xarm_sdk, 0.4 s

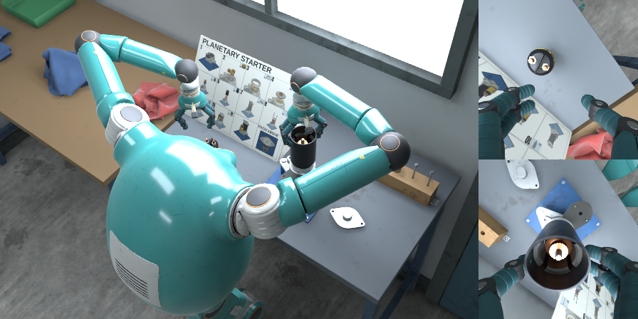R 391 -104 233, 3 2 -100, -77 64 -1, 69, tips 0 -45 145, 12 41 143, -12 41 145. L 311 264 133, 1 0 -100, -71 70 0, 62, tips 0 40 146, 12 -39 147, -12 -39 147. Base. Camera -500 -706 1465, 45 44 -78, 63 -77 -8
right.set_servo_cartesian([391.1, -103.7, 233.5, -179.3, 2.2, -130.0])
right.set_gripper_position(466)
right.move_thumb(0.0, -45.0, 145.4)
right.move_index(11.5, 41.1, 143.4)
right.move_middle(-11.5, 41.3, 145.3)
left.set_servo_cartesian([310.6, 263.6, 133.4, -180.0, 0.4, -134.6])
left.set_gripper_position(418)
left.move_thumb(0.0, 40.0, 145.8)
left.move_index(11.5, -38.9, 146.5)
left.move_middle(-11.5, -39.2, 146.6)
base.move(0.0, 0.0, 0.0)

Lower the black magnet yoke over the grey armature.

right.set_servo_cartesian([390.4, -103.7, 212.4, -179.3, 2.2, -130.0])
right.set_gripper_position(369)
right.move_thumb(0.0, -6.5, 135.5)
right.move_index(11.5, 12.6, 135.8)
right.move_middle(-11.5, 12.1, 138.2)
left.set_servo_cartesian([310.3, 263.7, 133.6, -179.9, 0.4, -134.6])
left.set_gripper_position(422)
left.move_thumb(0.0, 40.3, 145.8)
left.move_index(11.5, -39.3, 146.5)
left.move_middle(-11.5, -39.9, 146.6)
